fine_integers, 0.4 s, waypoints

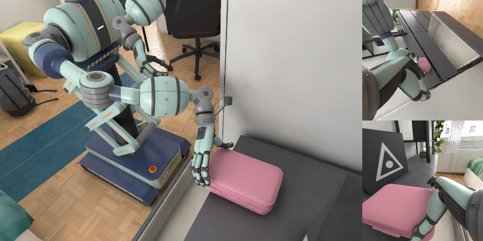R 771 -243 786, 57 -8 -82, -4 -100 7, 96, tips 16 -37 106, 21 130 107, 4 130 108, -13 130 105. L 456 -51 928, 75 41 -53, -35 91 21, 43, tips 15 -18 124, 21 -76 126, 4 -76 125, -12 -77 122. Camera 923 -615 1385, -43 57 -70, 85 51 -10
77087,-24264,78562,29228,-213,9250,9600,1555,-3673,10574,2101,12964,10701,379,13049,10799,-1267,13040,10455,45554,-5128,92758,-2691,21413,4399,4330,1530,-1767,12412,2092,-7587,12556,415,-7607,12499,-1235,-7719,12165

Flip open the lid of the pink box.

77470,-24368,76925,29214,-204,9190,9600,1550,-3658,10603,2095,12965,10697,386,13066,10856,-1260,12979,10493,45631,-5140,92725,-2689,21422,4401,4358,1542,-1742,12413,2089,-7515,12494,415,-7625,12504,-1238,-7700,12162
